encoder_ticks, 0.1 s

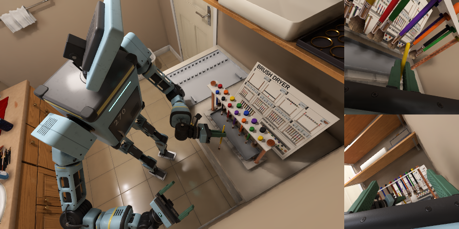R joints 29 49 -28 95 7 46 -111, 506 -249 222, 51 73 45, 86 -41 -31, 99. L joints 48 8 -56 97 -44 -86 -76, 574 97 130, 90 36 -23, 43 -75 51, 7. Torso joints 475. Base. Camera 632 -272 906, -38 42 -82, 89 41 -20
2383,2611,1726,3134,2126,2568,785,99,2595,2144,1409,3146,1550,1065,1183,7,475,0,0,2048

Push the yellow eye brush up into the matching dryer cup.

2383,2612,1726,3134,2126,2568,786,100,2700,2052,1362,2949,1504,1052,1094,0,475,0,0,2048
